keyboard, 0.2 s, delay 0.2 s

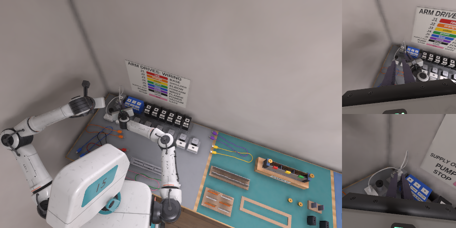R -316 1109 733, -29 47 84, 94 0 33, 11. L -350 823 557, -7 78 62, 99 0 12, 21. Base. Camera 1274, 2 86 51, 100 -3 0

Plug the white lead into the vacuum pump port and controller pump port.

R> d27 f7 w19 x11
